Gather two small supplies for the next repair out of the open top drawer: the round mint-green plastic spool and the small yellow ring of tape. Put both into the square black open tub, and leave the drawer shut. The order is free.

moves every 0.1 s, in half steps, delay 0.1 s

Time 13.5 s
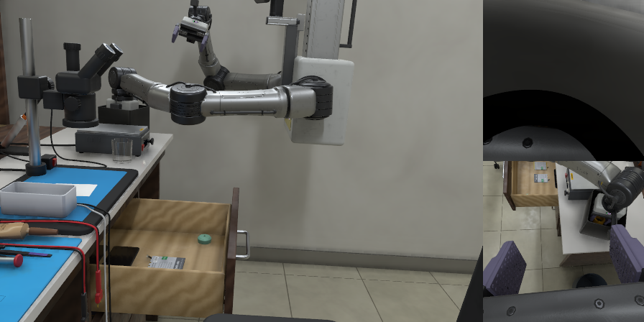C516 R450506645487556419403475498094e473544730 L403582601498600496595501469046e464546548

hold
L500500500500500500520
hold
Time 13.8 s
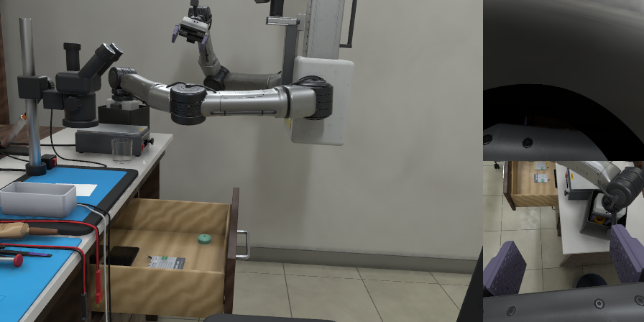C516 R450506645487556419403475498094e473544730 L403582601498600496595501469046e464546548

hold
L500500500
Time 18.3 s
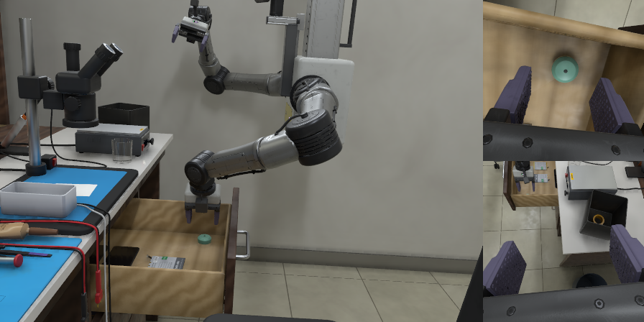C516 R450506645487556418403475498094e473544731 L479628533500594534600499500066e541550477

L504558511
L502550510
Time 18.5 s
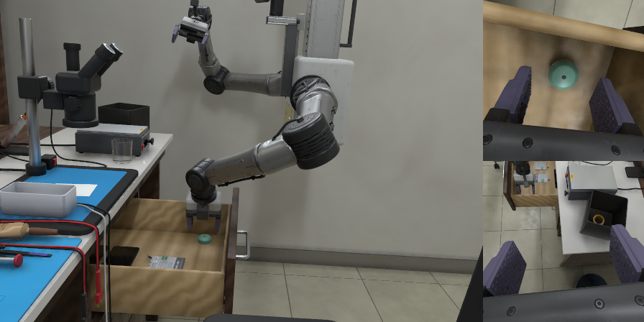C516 R450506645487557419403475498094e473544731 L480634534501594534600499500066e539553477

L501536507
L500518504501500503500
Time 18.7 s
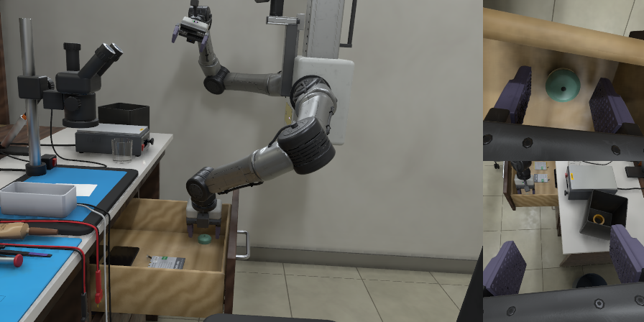C516 R450506645487557419403475498094e473544731 L480638535501594534600499500066e538555478

hold
L501500498500500500500
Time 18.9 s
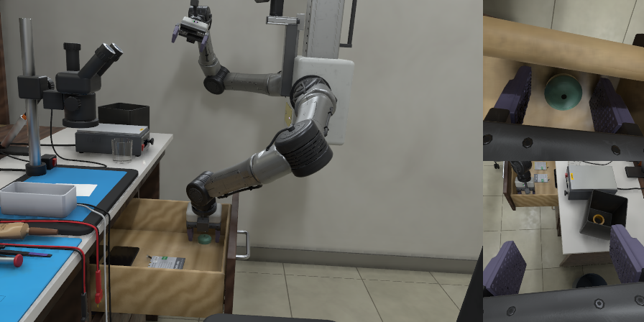C516 R450506645487557419403475498094e473544731 L480641536500594535600500500066e537556478

hold
L500500500500500500462
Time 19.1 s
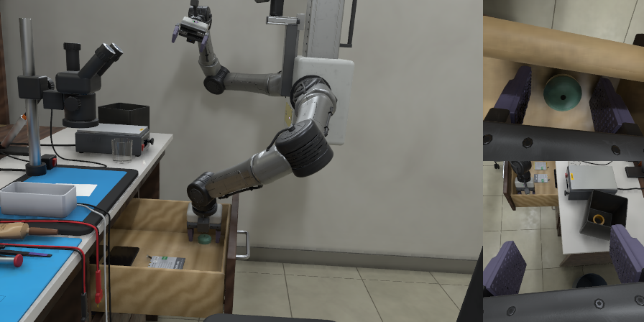C516 R450506645487556418403475498094e473544731 L480641535500594534600500500066e537556478

L499500502
hold
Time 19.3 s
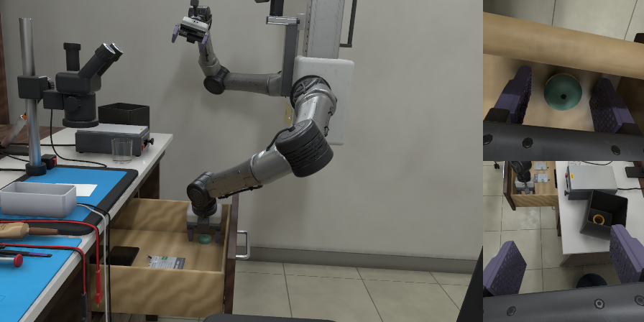C516 R450506645487556418403475498094e473544731 L480641535500594534600500500066e537556478

hold
hold
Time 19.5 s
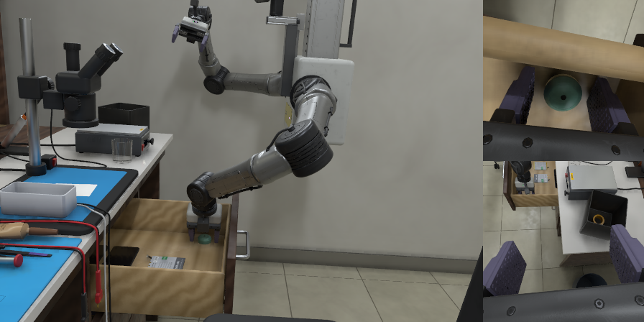C516 R450506645487556418403475498094e473544731 L480641536500594534600500500055e537556478

hold
hold
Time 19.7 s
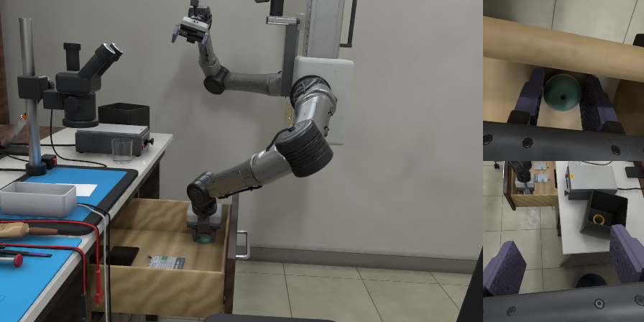C516 R450506645487556418403475498094e473544731 L480641536500594534600500500040e537556478

hold
L501496498
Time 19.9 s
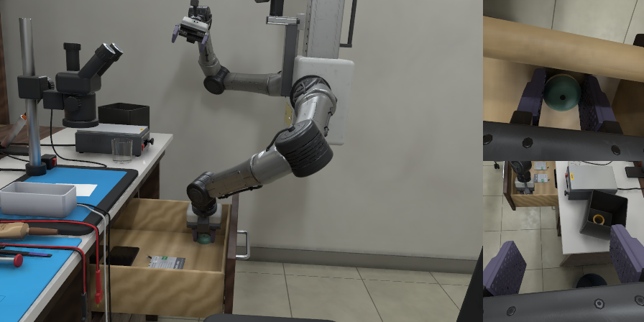C516 R450506645487556418403475498094e473544731 L480641536500594534600500500039e537556478

L500480496
L500458491
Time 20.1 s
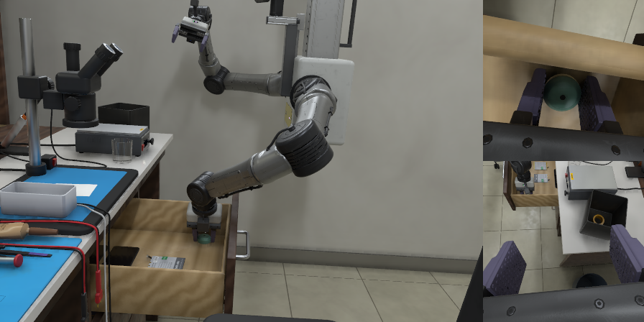C516 R450506645487557419403475498094e473544731 L480639535500594535600500500039e538555478

L498434486
L497420483
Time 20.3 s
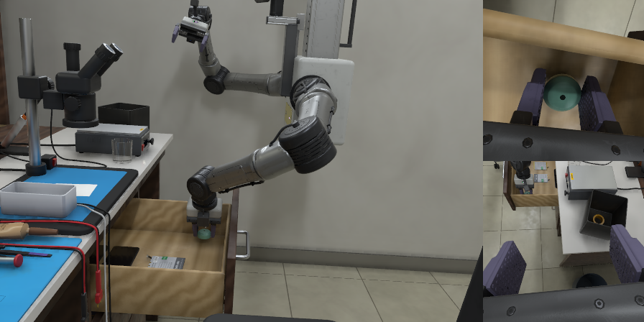C516 R450506645487556419403475498094e473544731 L480635534500594534600500500039e539553477

L495428491
L494450499
